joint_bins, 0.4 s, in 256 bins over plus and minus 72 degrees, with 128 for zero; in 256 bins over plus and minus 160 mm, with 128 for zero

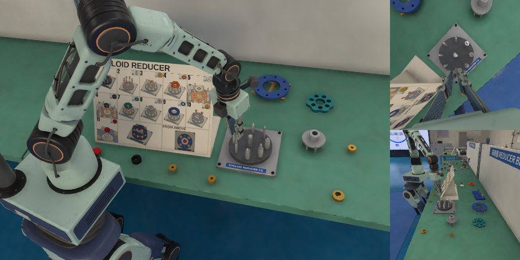R joints 69 29 32 114 -20 34 -8, 394 -313 134, 15 -5 -99, -30 -95 0, 14. Torso joints 372. Base. Camera -341 -643 1024, 57 37 -74, 47 -88 -8

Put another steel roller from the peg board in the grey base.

126 131 125 129 126 124 129 0 128 128 128 128
